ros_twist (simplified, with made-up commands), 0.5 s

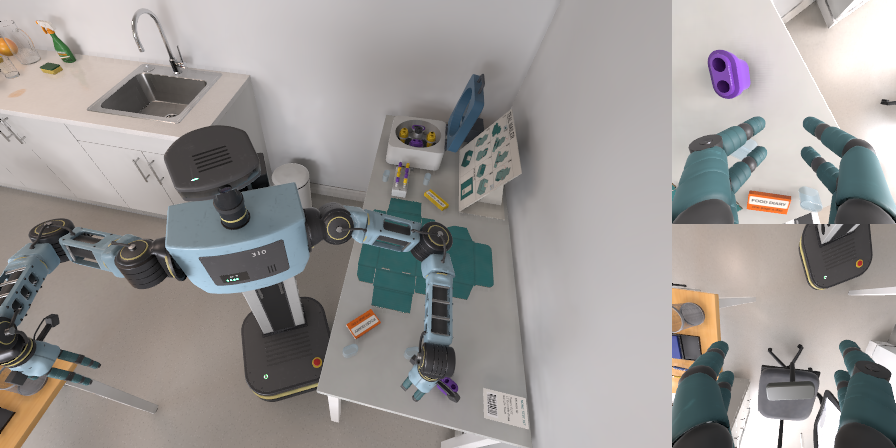R 218 -471 272, 0 0 -100, 34 94 0, 112, tips 19 -66 131, 19 66 131, -19 66 131, -19 -66 131. L 433 382 97, 0 0 -100, 48 -88 0, 38, tips 19 27 131, 19 -27 131, -19 -27 131, -19 27 131. Base. Camera 580 110 1094, -59 15 -79, 26 97 -1

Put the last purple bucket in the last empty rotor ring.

right_twist: {linear: {x: 0.000, y: 0.000, z: 0.000}, angular: {x: 0.00, y: 0.00, z: 0.00}}
right_gripper: {position: 0.112}
right_thumb: {thumb_x: 0.000, thumb_y: 0.000, thumb_z: 0.000}
right_index: {index_x: 0.000, index_y: 0.000, index_z: 0.000}
right_middle: {middle_x: 0.000, middle_y: 0.000, middle_z: 0.000}
right_ring: {ring_x: 0.000, ring_y: 0.000, ring_z: 0.000}
left_twist: {linear: {x: 0.029, y: 0.146, z: 0.001}, angular: {x: 0.00, y: 0.01, z: 0.05}}
left_gripper: {position: 0.039}
left_thumb: {thumb_x: 0.000, thumb_y: 0.000, thumb_z: 0.000}
left_index: {index_x: 0.000, index_y: 0.000, index_z: 0.000}
left_middle: {middle_x: 0.000, middle_y: 0.000, middle_z: 0.000}
left_ring: {ring_x: 0.000, ring_y: 0.000, ring_z: 0.000}
cmd_vel: {linear: {x: 0.000, y: 0.000}, angular: {z: 0.000}}
